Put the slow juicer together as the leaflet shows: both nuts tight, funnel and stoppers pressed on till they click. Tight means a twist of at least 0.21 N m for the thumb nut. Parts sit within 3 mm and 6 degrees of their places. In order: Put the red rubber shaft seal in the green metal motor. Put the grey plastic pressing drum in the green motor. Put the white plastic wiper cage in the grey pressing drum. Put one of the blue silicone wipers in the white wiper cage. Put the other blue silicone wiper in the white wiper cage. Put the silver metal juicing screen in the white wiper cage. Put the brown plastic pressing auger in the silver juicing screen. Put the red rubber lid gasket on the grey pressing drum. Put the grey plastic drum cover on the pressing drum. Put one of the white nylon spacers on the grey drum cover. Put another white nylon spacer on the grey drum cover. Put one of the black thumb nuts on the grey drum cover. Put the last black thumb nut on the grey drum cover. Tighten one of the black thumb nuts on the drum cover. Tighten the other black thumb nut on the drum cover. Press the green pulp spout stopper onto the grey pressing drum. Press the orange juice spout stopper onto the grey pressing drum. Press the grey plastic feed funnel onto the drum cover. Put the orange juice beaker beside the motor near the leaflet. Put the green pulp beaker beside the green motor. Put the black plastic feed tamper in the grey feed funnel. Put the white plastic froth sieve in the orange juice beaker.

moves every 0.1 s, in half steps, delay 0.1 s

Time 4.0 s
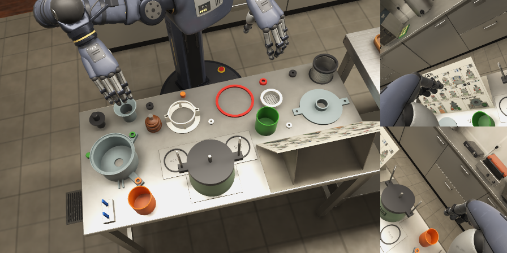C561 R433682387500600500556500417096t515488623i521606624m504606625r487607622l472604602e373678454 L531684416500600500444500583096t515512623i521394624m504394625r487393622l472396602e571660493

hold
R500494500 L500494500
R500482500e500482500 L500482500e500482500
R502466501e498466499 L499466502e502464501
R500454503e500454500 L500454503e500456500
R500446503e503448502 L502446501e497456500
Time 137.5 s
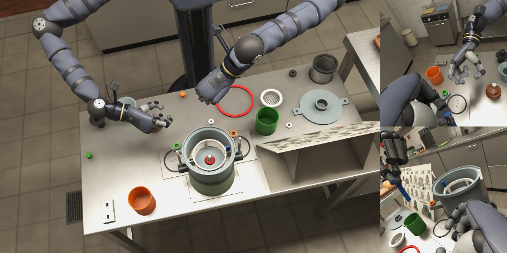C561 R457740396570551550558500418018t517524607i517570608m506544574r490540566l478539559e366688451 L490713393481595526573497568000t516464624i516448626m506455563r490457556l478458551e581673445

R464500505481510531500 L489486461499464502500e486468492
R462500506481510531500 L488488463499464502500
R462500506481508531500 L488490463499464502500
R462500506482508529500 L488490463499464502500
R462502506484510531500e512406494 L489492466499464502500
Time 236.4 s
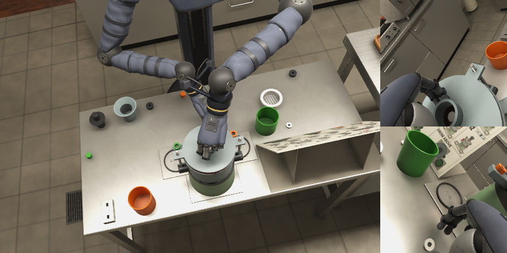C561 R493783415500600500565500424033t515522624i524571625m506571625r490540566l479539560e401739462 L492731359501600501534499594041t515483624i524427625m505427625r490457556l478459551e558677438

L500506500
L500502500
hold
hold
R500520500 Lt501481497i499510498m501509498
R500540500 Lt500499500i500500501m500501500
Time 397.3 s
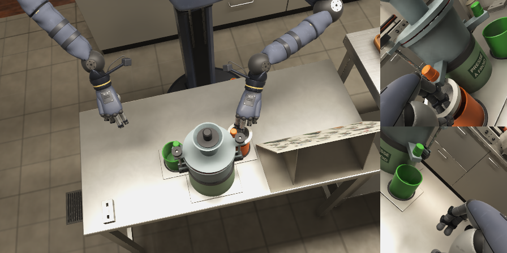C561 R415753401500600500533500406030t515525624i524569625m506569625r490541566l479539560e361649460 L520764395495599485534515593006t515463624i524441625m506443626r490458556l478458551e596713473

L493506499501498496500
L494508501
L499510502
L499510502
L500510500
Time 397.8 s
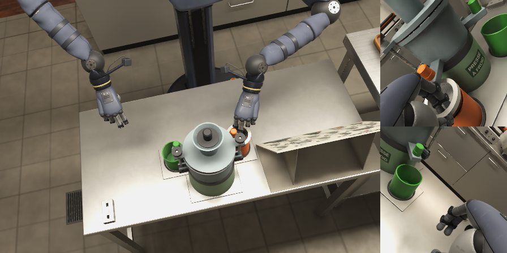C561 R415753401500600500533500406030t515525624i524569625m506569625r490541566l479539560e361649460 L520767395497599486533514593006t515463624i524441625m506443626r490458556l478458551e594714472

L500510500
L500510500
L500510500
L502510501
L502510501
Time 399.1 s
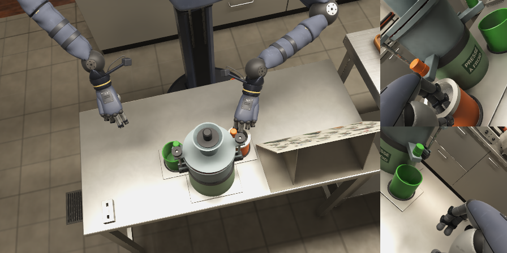C561 R415753401500600500533500406030t515525624i524569625m506569625r490541566l479539560e361649460 L520770395497599485533515593007t515464624i523441625m506443626r490457556l478458551e593716473

Lt500503500i500496500m500496500
Lt500505500i500495500m500494500r500501502l500501501
Li500497500r500501504l501503503
Li501500500l501502505
Li500501500r500501506l500500504
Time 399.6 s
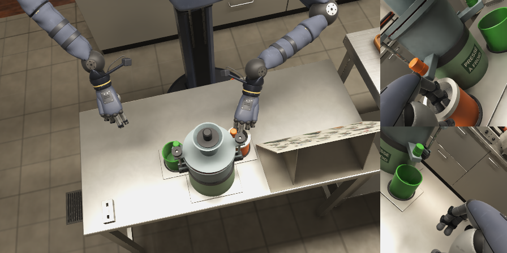C561 R415753401500600500533500406030t515525624i524569625m506569625r490541566l479539560e361649460 L520771395497599486533514593019t515469624i523435625m506436626r490459558l478460553e593716473

Ll500500503
L500488500r500500504
L502470501r500500502l500500502
L504458505r500500502
L509456512l501500502e521474499
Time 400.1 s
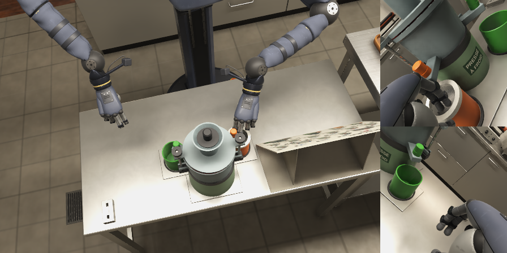C561 R415753401500600500533500406030t515525624i524569625m506569625r490541566l479539560e361649460 L520768395497599486533515593020t515470624i523436625m506435626r490460565l478461557e594715473

L520468526l501500501
L532486540
L534502544
L529508538
L519508525
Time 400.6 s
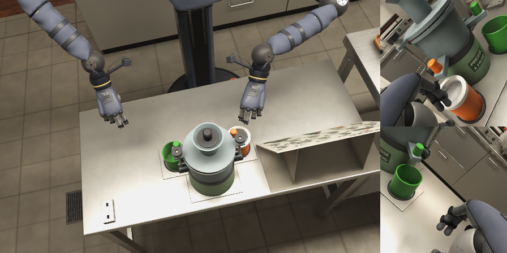C561 R415753401500600500533500406030t515525624i524569625m506569625r490541566l479539560e361649460 L526761402497599485533515593020t515470624i523436625m506435626r490460566l479461559e602711478

hold
L500502500
hold
Rt500498500i500501500m500501500 Lt500501500i500499500
Rt500490500i500510500m500510500 L512496507t500510500i500491500m500491500
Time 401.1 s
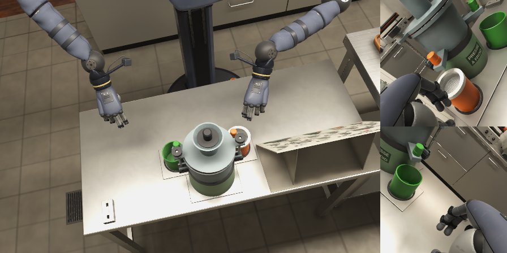C561 R415753401500600500533500406030t515525624i524569625m506569625r490541566l479539560e361649460 L528763405497599486533514593020t515470624i523436625m506435626r490460566l479461559e604711481

Rt500485500i500515500m500515500 L528490516501498498500t500518500i500483500m500483500
L546484528503492500500t500518500i500482500m500482500
L563478539506484499500t500512500
L576474546508478499500e545466550
L579472549510474500500e544460552
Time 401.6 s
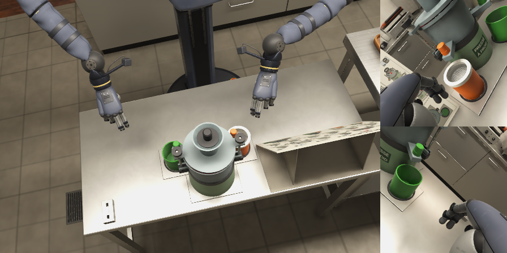C561 R415753401500600500533500406059t515510624i524584625m506584625r490541566l479539560e361649460 L538759411499599488527512595057t515489625i524417625m506417626r490460566l479461559e610708489

L580474547513472500500
L582476548513470500500
L580480547510474500500
L576486546507480501500
L560494537506488499500
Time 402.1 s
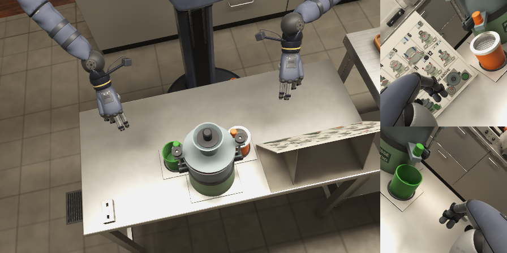C561 R415753401500600500533500406060t515509624i524584625m506584625r490541566l479539560e361649460 L560753425501600497502503600060t515491625i524416625m506416626r490460566l479461559e621697504

L540504523504494501500
L521508512
L508506503
hold
hold
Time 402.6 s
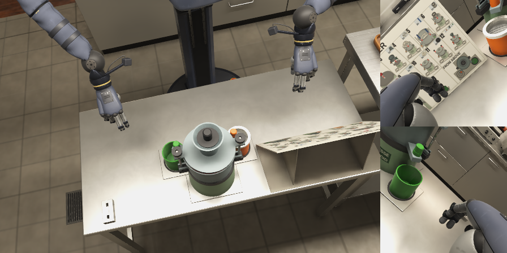C561 R415753401500600500533500406060t515509624i524584625m506584625r490541566l479539560e361649460 L570753430500600500496500600060t515491625i524416625m506416626r490460566l479461559e624692514

hold
hold
hold
hold
hold
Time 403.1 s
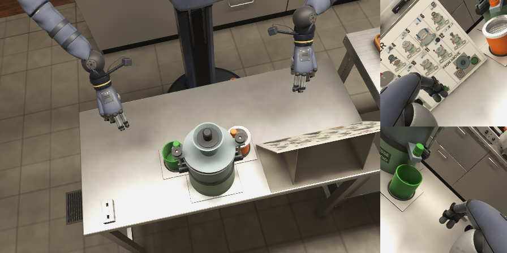C561 R415753401500600500533500406060t515509624i524584625m506584625r490541566l479539560e361649460 L570753430500600500496500600060t515491625i524416625m506416626r490460566l479461559e624692514

hold
hold
hold
hold
hold
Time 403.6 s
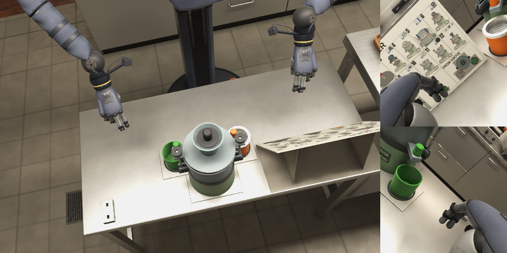C561 R415753401500600500533500406060t515509624i524584625m506584625r490541566l479539560e361649460 L570753430500600500496500600060t515491625i524416625m506416626r490460566l479461559e624692513

done
